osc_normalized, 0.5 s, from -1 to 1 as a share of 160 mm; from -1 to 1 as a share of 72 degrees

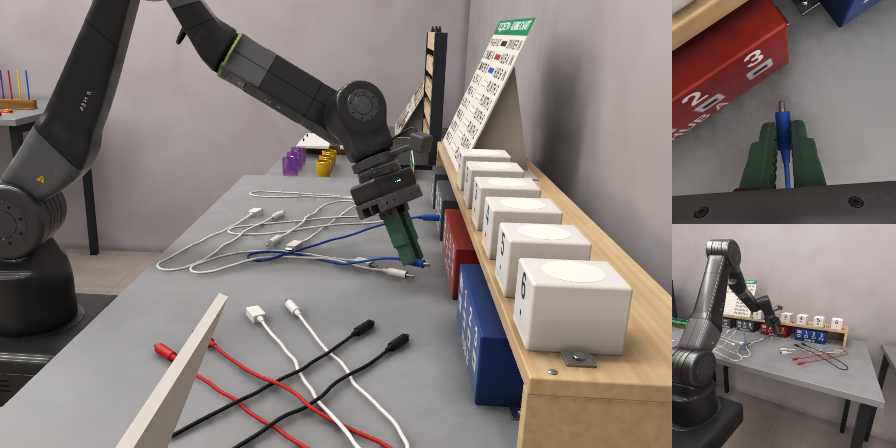R 675 -32 51, 40 -23 -89, -49 -87 0, 11. Base. Camera 642 -938 362, -8 96 -28, 100 9 1

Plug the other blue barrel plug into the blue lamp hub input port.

[-0.003, -0.082, 0.016, -0.001, 0.002, 0.041, 0.86, 0.000, 0.000, 0.000]
